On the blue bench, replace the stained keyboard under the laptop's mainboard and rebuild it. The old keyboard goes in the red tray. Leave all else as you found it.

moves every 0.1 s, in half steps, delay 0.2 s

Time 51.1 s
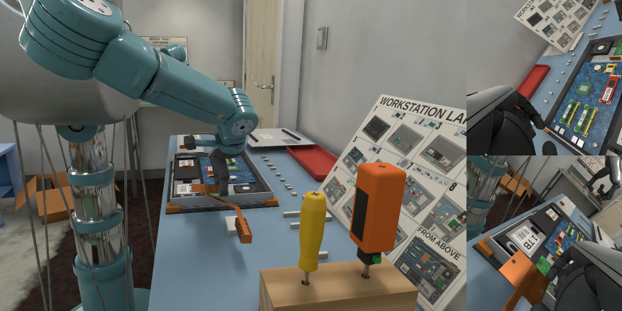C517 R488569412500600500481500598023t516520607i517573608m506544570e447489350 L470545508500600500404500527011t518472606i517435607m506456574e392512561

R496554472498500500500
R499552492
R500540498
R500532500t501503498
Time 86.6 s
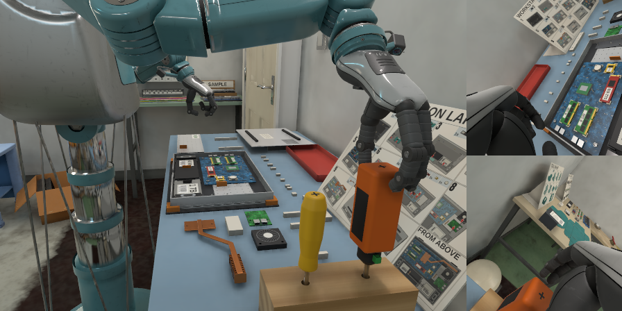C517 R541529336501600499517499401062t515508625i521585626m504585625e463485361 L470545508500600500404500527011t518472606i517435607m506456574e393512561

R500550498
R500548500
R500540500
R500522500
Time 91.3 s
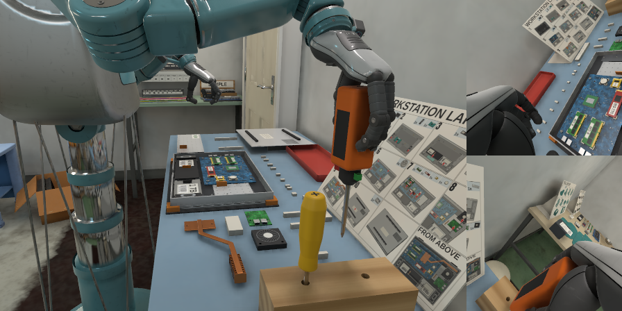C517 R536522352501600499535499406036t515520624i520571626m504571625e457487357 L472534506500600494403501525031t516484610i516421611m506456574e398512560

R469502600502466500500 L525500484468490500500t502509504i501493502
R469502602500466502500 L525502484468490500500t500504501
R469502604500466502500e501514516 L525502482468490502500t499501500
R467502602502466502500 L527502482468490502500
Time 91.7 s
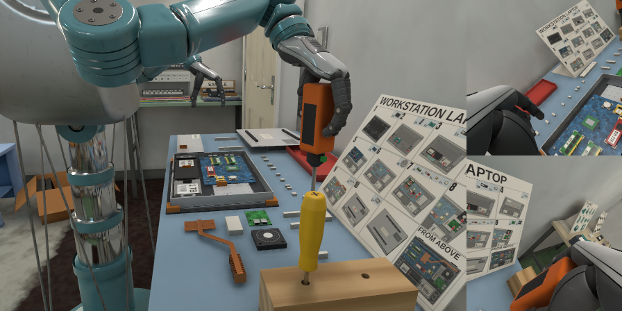C517 R530522373501600499557499418036t515520624i520571626m504571625e453492358 L477532502499596472402505518058t517503625i515404625m506456574e397514558

R469502600502464500500t501529491i500480494 L525502482470490500500
R469504600502464500500 L525502482470490500500
R469502600500466502500 L525504482468490502500
R467502600500466502500 L525504482468490502500
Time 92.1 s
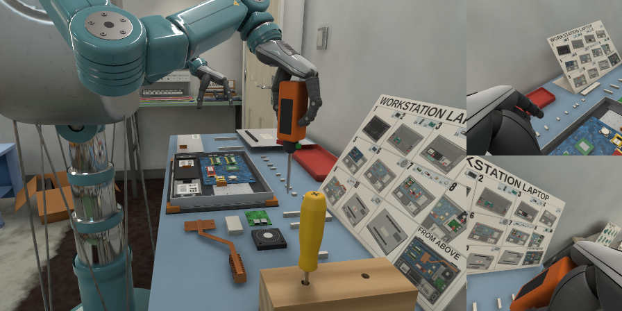C517 R524523392501600499574499433036t515520624i520571626m504571625e453496362 L482532498500588453401506510060t516504625i516402626m506456574e396516555

R467502602500466500500e514512535 L525504482468490502500
R469502600502466500500 L525502482470490500500
R469500600502466500500 L525502482470490500500
R469502600500466502500 L525504482468490502500
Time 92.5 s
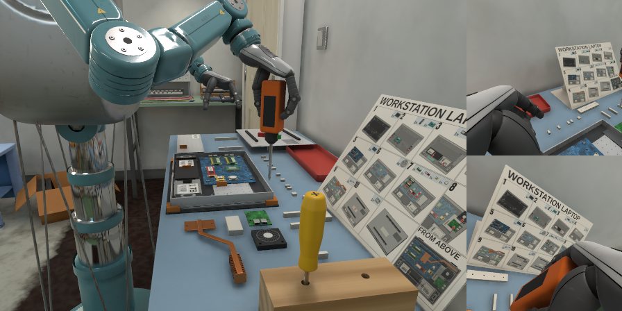C517 R517524413501600499589499454036t514520624i521571626m504571626e455499369 L487533493503575434400506502060t516504625i516402626m506456574e396518550

R467502600500464502500 L523504479468490502500
R469502600500464500500 L523506479470488502500
R467502600502466500500e517506551 L525504480470488502500
R469500600502466500500e517502551 L523504479470490500500
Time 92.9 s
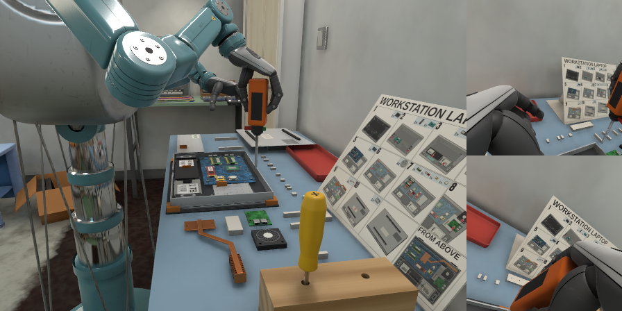C517 R510525437500600499598500480036t514520624i521571626m504571626e459502379 L493533488508556418400504493060t516504625i516402626m506456574e396520545

R472502594500468500500e513502551 L519504485476492500500
R474500585500472500500e509500549 L513502491484496501500
R478500561502480502500e506500534 L506500494492498499500
R488498537502486500500 L502500496496498500500
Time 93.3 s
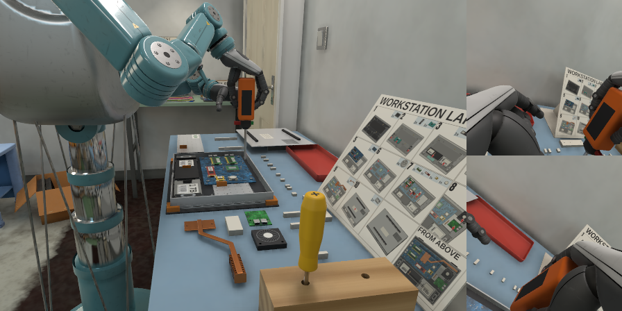C517 R504525458501600499600499505036t514520624i521571626m504571626e462503390 L498533483514538409401501485060t516504625i516402626m506456574e397521539

R495500516t503529492m501489496
R500498504500498500500 L500500498
hold
L500500500
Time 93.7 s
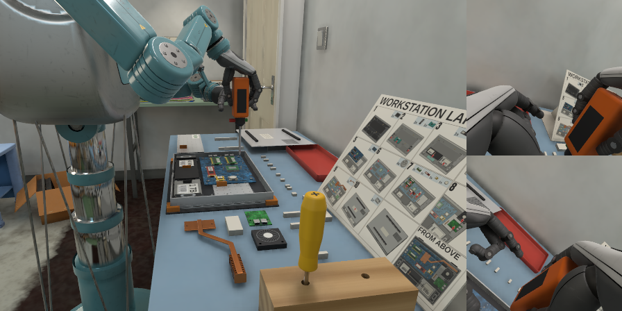C517 R501526467501600500599499516036t514520624i521571626m504571626e463503396 L499533482515534407401500484060t516504625i516402626m506456574e397521538

hold
L501504490
L504512472
L509518454498498500500e513504487
L510520447e520500497
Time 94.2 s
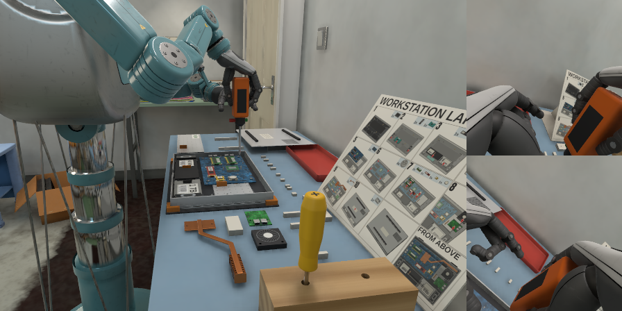C517 R501526467500600500599500516036t514520624i521571626m505571625e463503396 L499533482515534407401500484060t516504625i516402626m506456574e398521537

L509520451498498502500e524498502
L511516461e524496500
L514512473e522496499
Rt504529492 L519506489500498500500e522496501
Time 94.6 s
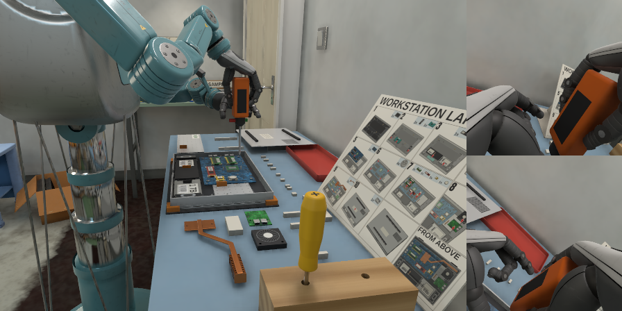C517 R501526467500600500599500516036t514520624i521571626m505571625e463503396 L501537472516533407401499483060t516504625i516402626m506456574e401522536

L520502501e520496501
L520500505
L516500503
L510498503
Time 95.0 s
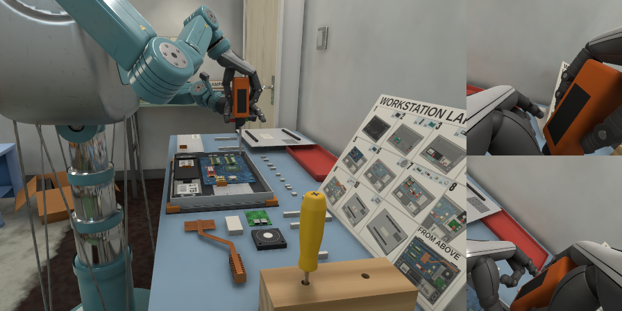C517 R501526467500600500599500516036t515520624i521571626m505571625e463503396 L504539468517533407402499482061t515506624i516402626m506456574e406521536

R498498500 L496498506
L481494517t500497501
L472488530
L473482546t500499500
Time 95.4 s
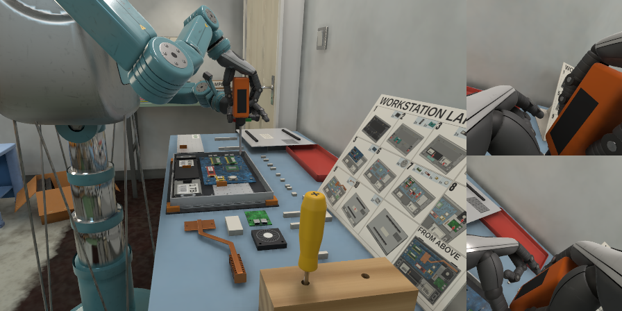C517 R501526467501600500599499516036t516520624i521571626m505571625e463503396 L507539469517533407402499482062t515506624i516402626m506456574e408520536

L479480551
L485484543t500501500
L490490529t500501500
L495494518
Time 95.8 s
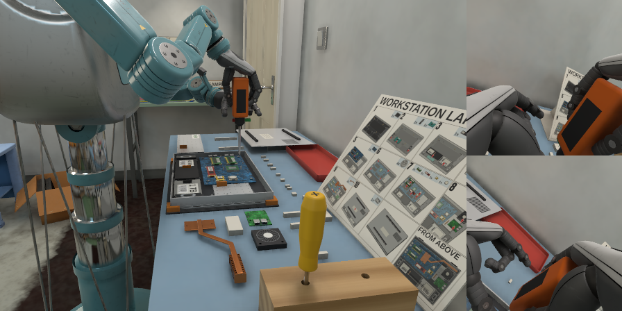C517 R501526467500600500599500516036t516520624i521571626m505571625e463503396 L501535478517533407402499482060t515504625i516402626m506456574e402520543

L497496508
hold
hold
hold
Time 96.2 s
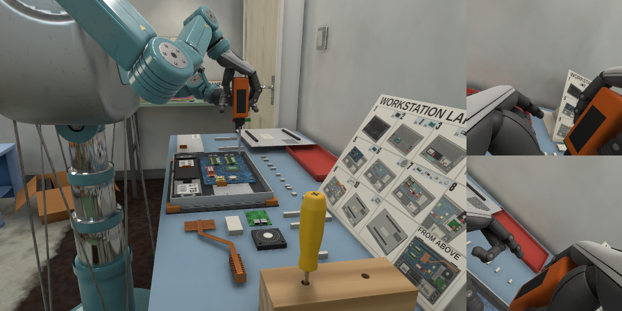C517 R501526467500600500599500516036t516520624i521571626m505571625e463503396 L500534482517533407402499482060t515505625i516402626m506456574e400518547

R509510487500498500500 L491506513510502501500t500495500i500505500
R520524473500494500500 L482512529520502501500t500492499i500510496
R529536458500492500500 L475518542528502504500t500489494i500511494
R533542450500490500500 L471522548534502504500t500489489i500510487
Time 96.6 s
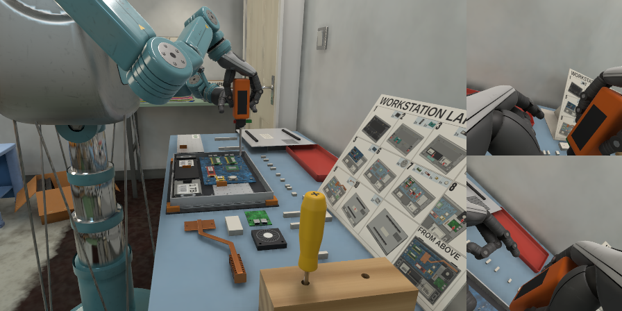C517 R502527465500600500599500517036t516520624i521571626m505571625e462503394 L499535484516537409402499482056t515502625i516405626m506456574e400518548

R529538456500492500500 L469522552536504504500t500488483i500511485
R520526469500494500500 L469524552536504504500t500495490i500504492
R511512485500496498500 L469524552538504504500t500496492i500503494
R505504492 L467524552538502504500t500498499i500501500
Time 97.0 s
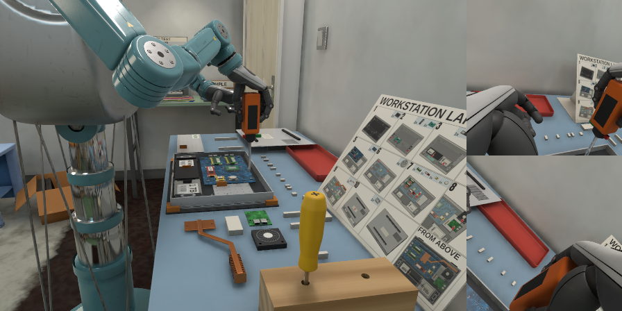C517 R508536456500600500597500523036t516520624i521571626m505571625e460503384 L493540495513558420401501484033t516487612i516421611m506456574e395516554

R502500496 L469524552538502504500t500492499i501507499m500500498
L469524550536504506500t500499500i500501500m499500500
L469526550536504506500t500494499i501505498m500500498
L469526550538504504500t500502499i500498499m500500501
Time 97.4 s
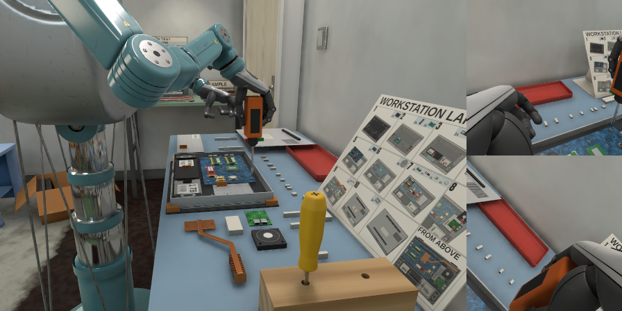C517 R509537455501600500597499524036t516520624i521571626m505571625e459503381 L486546506510578438401501486026t516482608i516425609m506456573e390513559

L469526550538504504500t500502499i500498499
L469524548536502504500
L469526550536502504500
L469528550538504504500
